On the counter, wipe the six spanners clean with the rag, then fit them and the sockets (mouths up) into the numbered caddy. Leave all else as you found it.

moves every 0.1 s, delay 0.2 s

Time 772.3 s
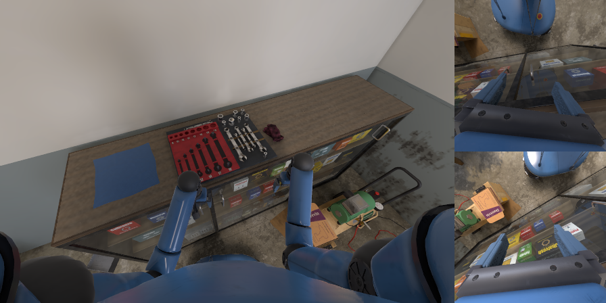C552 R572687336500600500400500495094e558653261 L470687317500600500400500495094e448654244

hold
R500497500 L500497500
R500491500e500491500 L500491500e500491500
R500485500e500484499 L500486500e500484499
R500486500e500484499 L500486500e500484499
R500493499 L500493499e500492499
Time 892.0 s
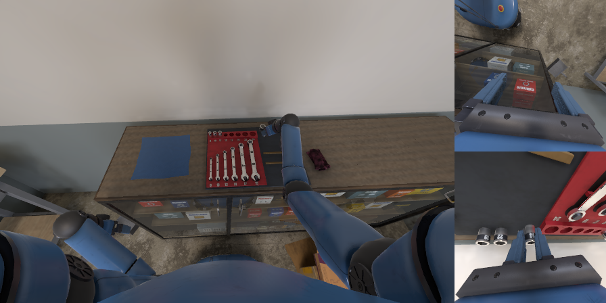C552 R552669415474582551411500455022e561632306 L387687289499599512400500496094e451654240

R443495501505488504500
R438499501505487504500
R437499501505487504500
R438498501505487504500
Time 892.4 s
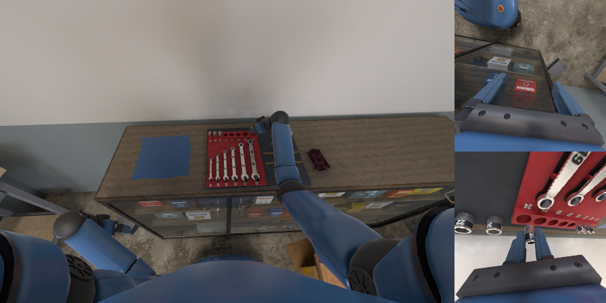C552 R531667416463577551419499442022e555632306 L387687289499599512400500496094e451654240

R441499500505488504500
R452502500504490504500
R465506499503492503500
R481510500
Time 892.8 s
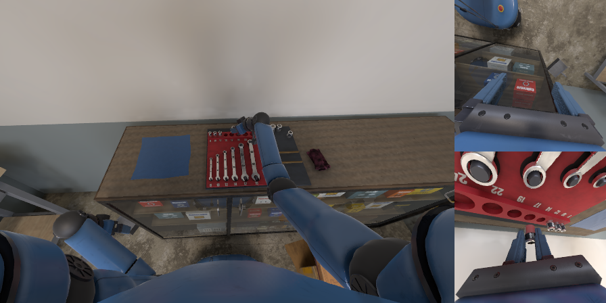C552 R506667416450572548430499428022e547630308 L387687289499599512400500496094e451654240

R493513500501498500500
R499509499
hold
hold
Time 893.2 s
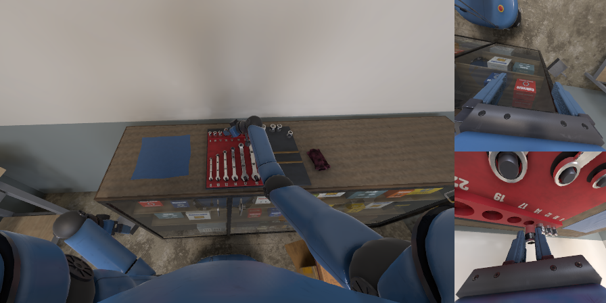C552 R501672416447570547434500425022e545629309 L387687289499599512400500496094e451654240

hold
R500500500
R500502500
R500504500
R501504499
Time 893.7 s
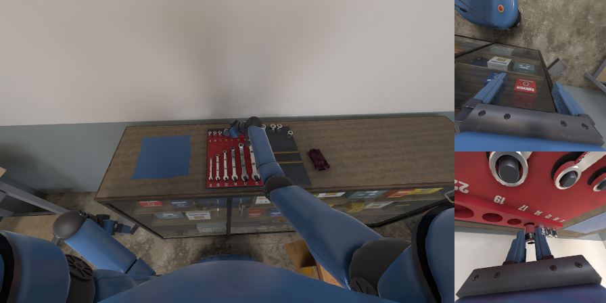C552 R501672416447570547434500425022e545629309 L387687289499599512400500496094e451654240

R502502498
R501501499497501497500
R499501500494501493500
R498502501492500491500
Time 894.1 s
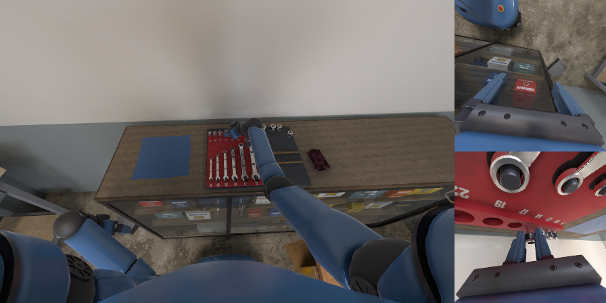C552 R501674416448572546433500425022e545629310 L387687289499599512400500496094e451654240

R498503501492500491500
R499504501494500494500
R499503500
R500502500
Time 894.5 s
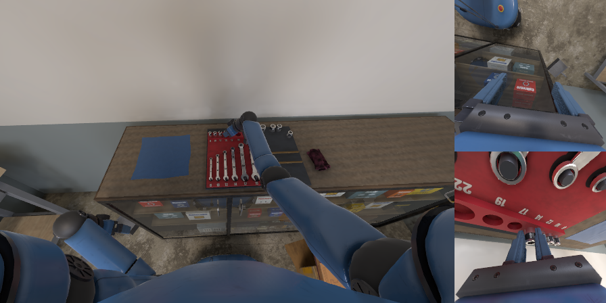C552 R501675416457582538433500425022e542622316 L387687289499599512400500496094e451654240

hold
hold
hold
R500500500500500500510
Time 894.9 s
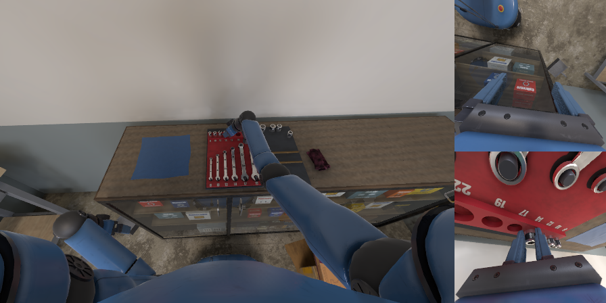C552 R500676416457582538433500425022e541621316 L387687289499599512400500496094e451654240

R500500499500500500506
hold
hold
R500499500
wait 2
